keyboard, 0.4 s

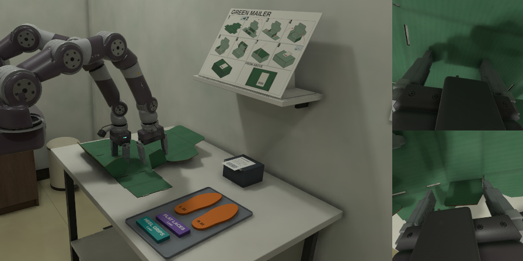R -139 570 1280, 12 99 9, 79 -16 60, 94. L -292 617 1351, 0 100 0, 62 0 -78, 93. Base. Camera 632, 2 33 94, 100 -5 0

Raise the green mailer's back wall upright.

R> a13 r14 s10 k1 j1 x2
